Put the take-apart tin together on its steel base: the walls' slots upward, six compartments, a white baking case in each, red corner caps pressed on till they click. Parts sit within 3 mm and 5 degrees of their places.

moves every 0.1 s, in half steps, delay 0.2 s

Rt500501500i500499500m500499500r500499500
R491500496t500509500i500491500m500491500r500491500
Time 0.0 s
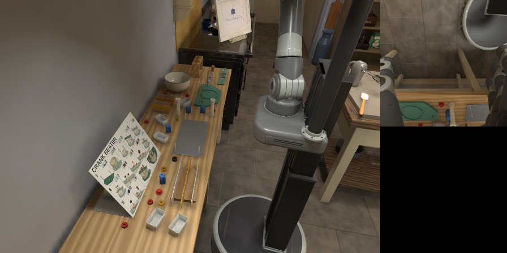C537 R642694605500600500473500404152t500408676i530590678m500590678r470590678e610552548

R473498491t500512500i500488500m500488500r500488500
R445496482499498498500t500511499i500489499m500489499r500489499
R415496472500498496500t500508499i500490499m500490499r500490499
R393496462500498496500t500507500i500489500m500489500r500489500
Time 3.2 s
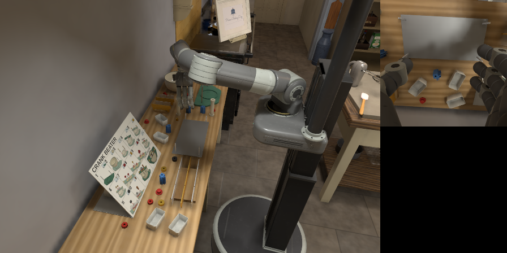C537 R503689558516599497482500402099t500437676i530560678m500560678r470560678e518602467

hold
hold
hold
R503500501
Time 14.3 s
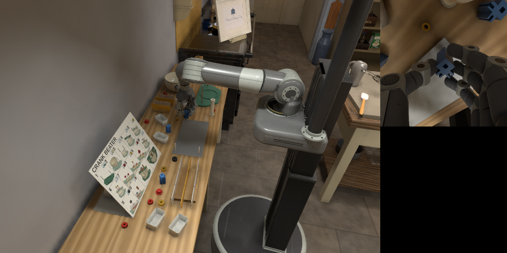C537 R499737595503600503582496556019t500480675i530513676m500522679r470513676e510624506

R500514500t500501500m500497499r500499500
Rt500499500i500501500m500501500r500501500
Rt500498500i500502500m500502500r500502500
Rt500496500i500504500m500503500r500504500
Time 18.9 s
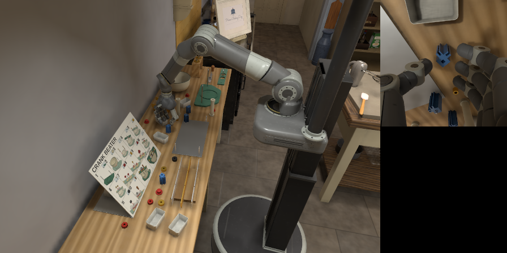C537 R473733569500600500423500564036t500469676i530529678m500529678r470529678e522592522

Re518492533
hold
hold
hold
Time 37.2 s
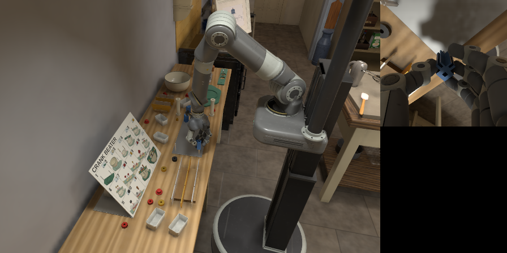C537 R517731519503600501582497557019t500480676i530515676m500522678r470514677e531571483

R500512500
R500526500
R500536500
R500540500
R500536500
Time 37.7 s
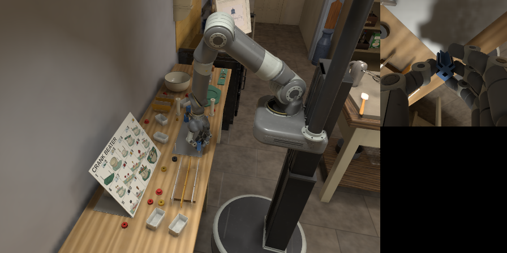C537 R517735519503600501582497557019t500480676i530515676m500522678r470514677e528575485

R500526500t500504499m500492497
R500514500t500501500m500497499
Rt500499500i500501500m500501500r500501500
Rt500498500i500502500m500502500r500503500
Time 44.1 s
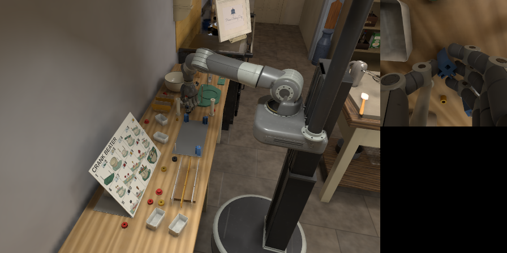C537 R503744623500600499574500433018t500483674i530513675m500524679r470513675e522625540

Rt500508497m500484495
R500498500t500507498i500501501m500486496r500501501
R500486500t500506498i500502501
R500466500r500502501
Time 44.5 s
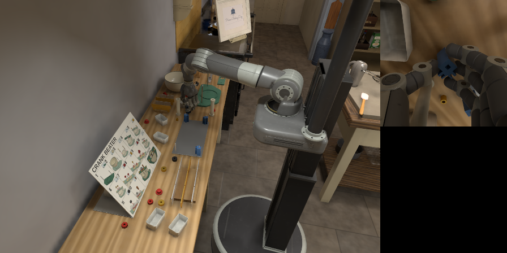C537 R503744624500600499574500433018t500482674i530512675m500524679r470512675e522625540

R500432500t500506498m500488497
R500404500t500505498
R500394496500494500500i500501500
R498400482500486500500t500504499m500489497r500501501e499434468
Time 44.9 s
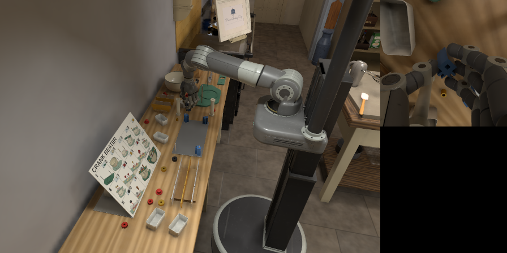C537 R503733624500600500574500433018t500482675i530513676m500524679r470514676e521616538

R495428456499462498500i500502501
R492460430499440498500m500488496
R491482416500428500500m500489496r500501500
R491494412500422500500t500504499m500490497
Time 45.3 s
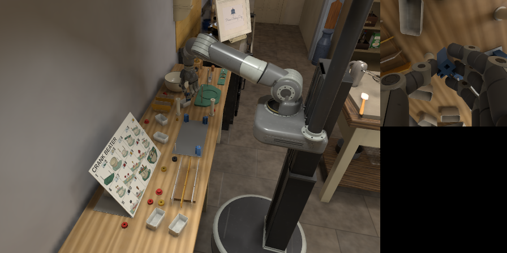C537 R502715617500600500587500450019t500480676i530514676m500523679r470515677e521600529

R490500410499422498500i500501500m500491497r500501500
R488500411499422498500t500503499r500501500
R489498413499422498500
R491498412499424498500i500501500
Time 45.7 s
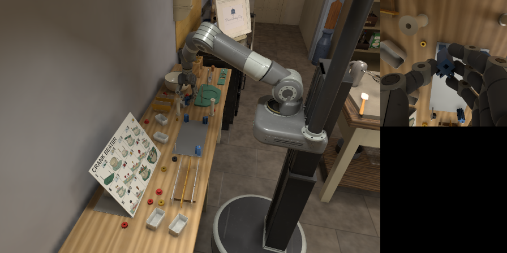C537 R500714597499600500600501507019t500480676i530515677m500522679r470516677e524587518

R491500412500424500500m500491497
R488500411500422500500t500505498m500490497
R491498412499422498500t500506498i500499500
R491498412499424498500r500499500
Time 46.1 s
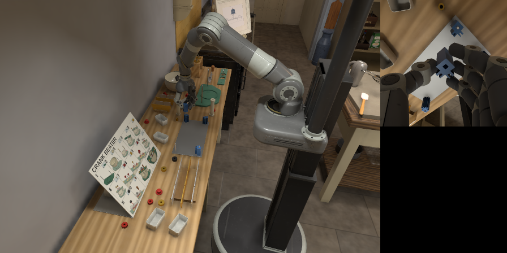C537 R498714578499600501578500562019t500479676i530516677m500522679r470516677e528576510

R491500412499424498500
R491500412497424499500
R489500413498424501500
R489500413500424500500
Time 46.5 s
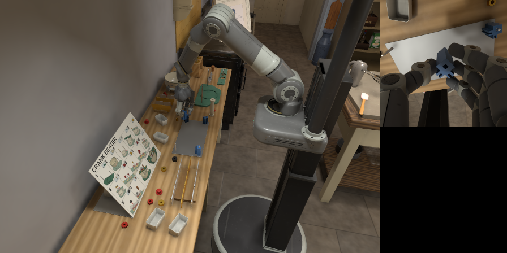C537 R496714558500600500529500596019t500479676i530515677m500522679r470515677e533569505

R491500412499424498500
R490506415497426499500
R491526428498436501500t500505498i500501500m500491497r500501500
R494548445500452500500
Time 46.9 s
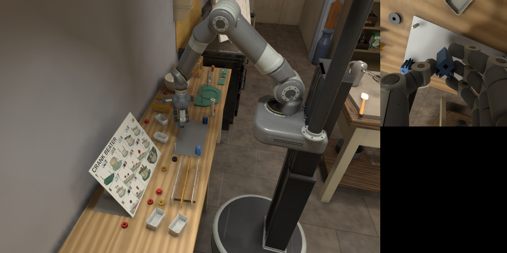C537 R493714539500600500471500596019t500479676i530515677m500522679r470515677e537564501

R497550469500474500500
R498538489498490501500m500490497
R500520500t500506498i500499500r500499500
Rt500507498
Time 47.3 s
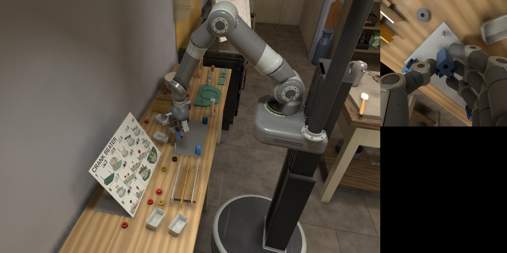C537 R492723528500600500443500582019t500479676i530516677m500522679r470516677e533569502

R500500500i500498500m500489497
Rm500489496
R499500498t500506498
R493500493503500501500t500505498i500501500m500490496
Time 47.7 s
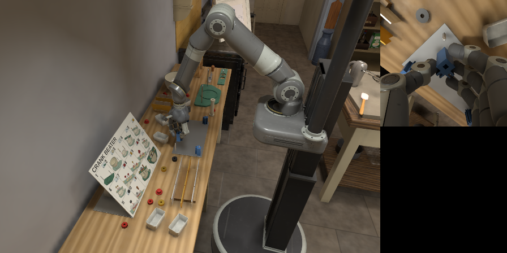C537 R492725528500600500443500582019t500480676i530515677m500522679r470515677e532569503

R483502484505500501500
R480504479505500501500t500504499m500491497r500501500
R481504481504500502500
R489506490t500506498m500490497
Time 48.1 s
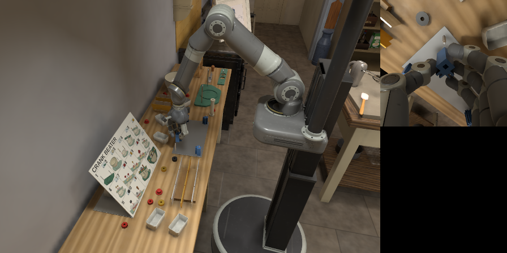C537 R490725526499600502443498582019t500479676i530515677m500522679r470515677e531570498

R496508498
R500510500r500499500
R501510502i500499500
R501510502
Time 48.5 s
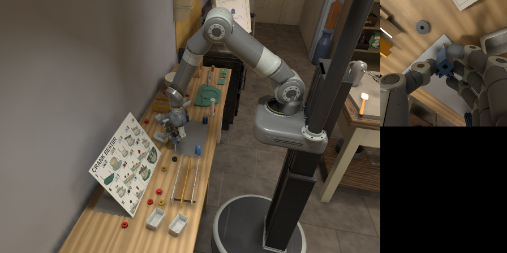C537 R487727524498600503443497582019t500479676i530515677m500522679r470516677e530572497

R500510500
R500512500
R500514500
hold
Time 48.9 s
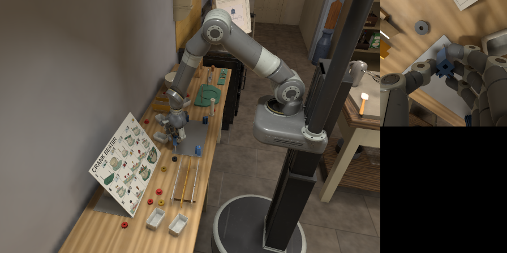C537 R488730524498600503443497582019t500479676i530515677m500522679r470515677e528574498

R500502500
hold
hold
R500512500t500505498i500501500m500491497r500501500
R500526500
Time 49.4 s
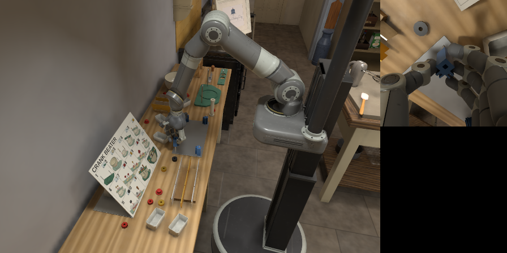C537 R488731524498600503443497582019t500479676i530515677m500522679r470515677e528575498

R500536500
R500540500m500490497
R500536500t500507498i500499500m500489497r500499500
R502528499t500505499m500492498
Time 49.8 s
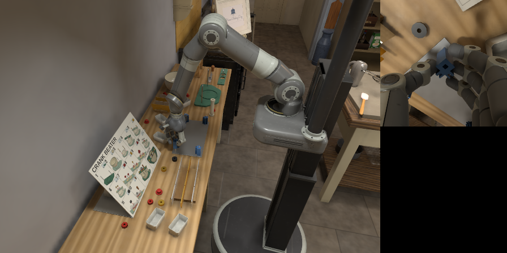C537 R488737524498600503443497582019t500479676i530515677m500522679r470516677e524580500

R502514499t500502499i500499500m500497499r500499500
Rt500499500i500501500m500501500r500501500
Rt500497500i500503500m500502500r500503500
Rt500496500i500505500m500503500r500505500
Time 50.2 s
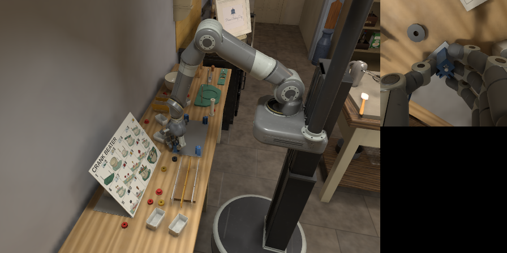C537 R488742524498600503443496582020t500479676i530515677m500522679r470515677e523583501

Rt500495500i500506500m500504499r500506500
Rt500493500i500509501m500506499r500509501
Ri500508501m500504499
Ri500506501m500501500r500506501
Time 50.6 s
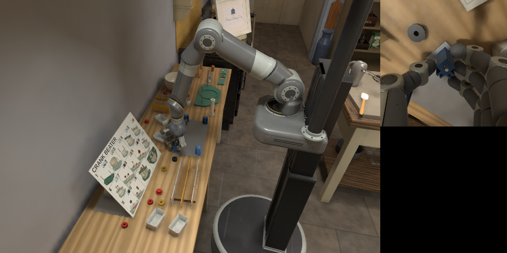C537 R488742524498600503443497582029t500474676i530521677m500527678r470521677e523583501

hold
hold
Ri500501500
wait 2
R500484500t500509500i500492500m500491500r500492500
R499468503t500503499i500499500m500498499r500499500
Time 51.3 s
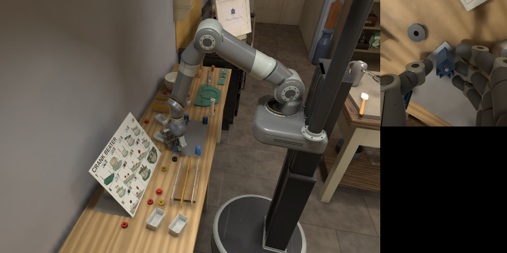C537 R488742524498600503443497582034t500470676i530527678m500528678r470527678e523583501

R504456510500504500500t500510497i500495499m500495498r500495499
R509452523500506500500t500505500i500495500m500494500r500495500
R523462554501514502500i500496500m500496500r500496500
R536474586499522503500i500496501m500497501r500496501
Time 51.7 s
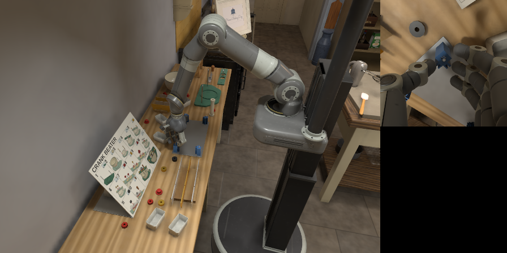C537 R489733527498600503445496583021t500478674i530522678m500522677r470522678e527576500

R545480604499526503500t500502500i500499500m500499500r500499500
R546480610499526503500t500511496i500494498m500494498r500494498
R546478606499526503500t500503499i500498499m500499499r500498499
R542480596499524503500t500508497i500495499m500496499r500495499
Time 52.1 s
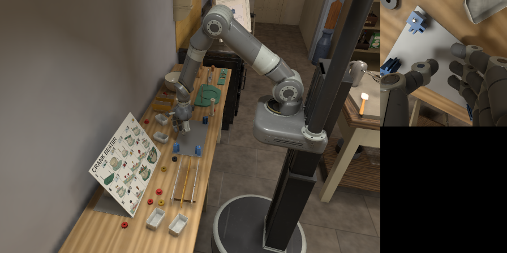C537 R498728548496600504461495592014t500481675i530518678m500519678r470518678e533571514

R531486570499518503500t500498501i500501501m500501501r500501501
R517492543501512502500t500503499i500498500m500498500r500498500
R507496519t500495502i500502501m500501501r500502501
Rt500495502
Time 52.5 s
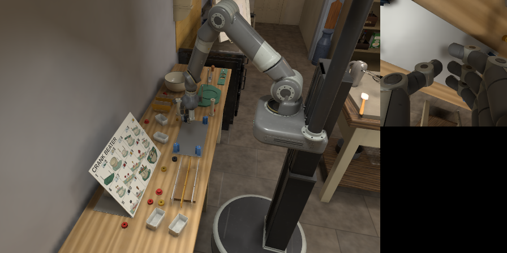C537 R505725564495600504475495597008t500486674i530516677m500517677r470516677e538570524

hold
hold
B500500501
B500500506
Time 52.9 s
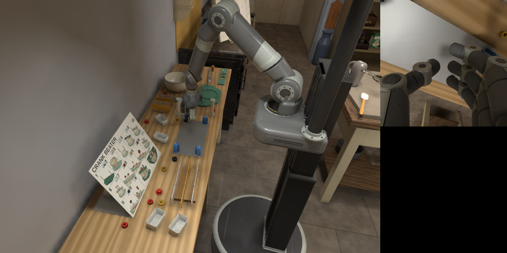C537 R505725565495600504475495597012t500481675i530517678m500517678r470517678e538570524

B500500513
B500500519
B500500525
R499500498 B500500532
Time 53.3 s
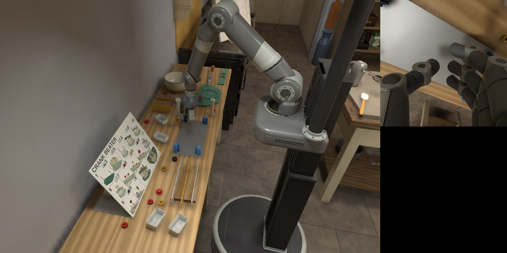C537 R502725561495600504472495596012t500481676i530517678m500517678r470517678e537570521

B500500538
R499500498 B500500543
B500500548
B500500553
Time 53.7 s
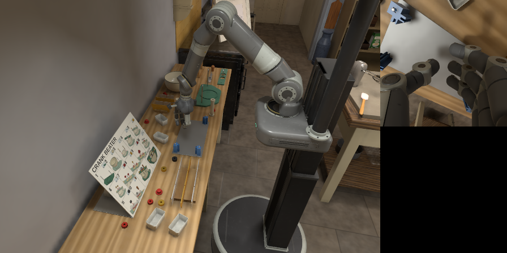C537 R495725547494600503461495592012t500481676i530517678m500517678r470517678e534570511

B500500558
R501500497 B500500563
B500500567
B500500570
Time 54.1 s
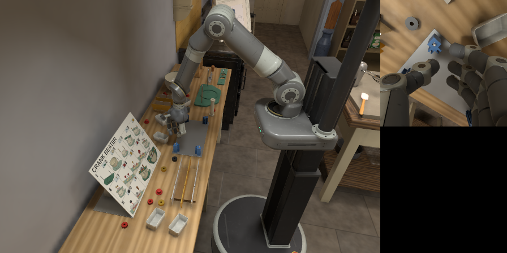C537 R487725523494600502446495584012t500481676i530517678m500517678r470517678e531570495

B500500574
B500500577
B500500579
B500500580
